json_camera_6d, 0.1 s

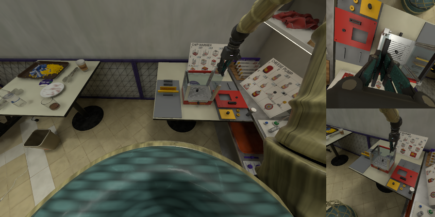R 409 -274 769, -1 58 81, -100 -3 0, 11. Base. Camera 767, 0 -58 -81
{"arm": {"position": [0.409, -0.274, 0.769], "rotation": [-0.022, 0.813, -0.582, -1.000, -0.026, 0.001], "gripper": 0.011}, "base": [0.000, 0.000, 0.000]}

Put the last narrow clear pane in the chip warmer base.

{"arm": {"position": [0.409, -0.250, 0.804], "rotation": [-0.022, 0.816, -0.578, -1.000, -0.026, 0.002], "gripper": 0.000}, "base": [0.000, 0.000, 0.000]}
